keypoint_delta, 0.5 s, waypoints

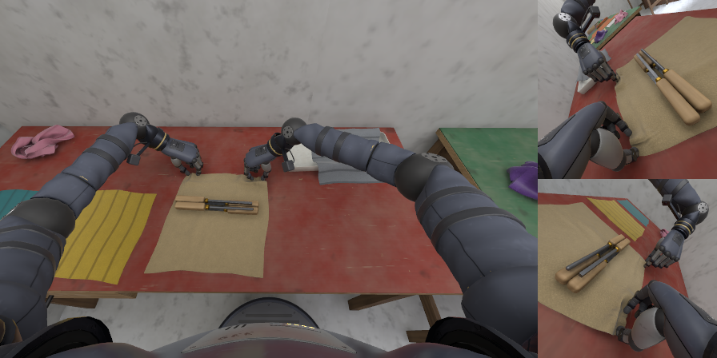R -40 592 433, -3 100 0, -100 -3 1, 12, tips 14 27 124, 15 65 125, 6 43 75, -10 40 67, -21 39 60. L -261 592 453, 2 100 0, -100 2 1, 11, tips 14 -27 125, 15 -62 126, 6 -44 75, -10 -40 66, -22 -39 60. Base. Head 0 54. Camera 1408, 0 81 58, 100 0 0

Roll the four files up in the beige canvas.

R493503501487500500511500500t501508500i501490500m500500500l500500500 L507505500513499499491499499t501489499i501511500m500500499r500500500l500500500 B500500500 E499500
